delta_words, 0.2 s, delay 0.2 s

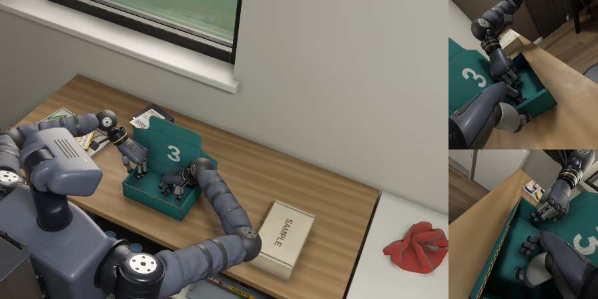R -67 1363 1146, 0 100 1, -82 0 58, 28, tips 16 28 123, 24 71 124, 6 71 124, -10 41 64, -21 39 58. L -199 1339 1211, 6 100 -7, -90 8 42, 4, tips 17 -35 124, 24 -54 124, 8 -54 124, -10 -43 56, -22 -42 50. Base. Camera 2160, 6 70 71, 100 -8 0

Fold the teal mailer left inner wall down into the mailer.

R right 4 down 16 near 3 tipnear 1 tipright 1 open 7t499495501i500501501m500501501r500499499l500500500 L right 2 up 22 tipaway 6 tipleft 6 open 4t501502500i500497500m501498499r500499500l501500501 B500500500
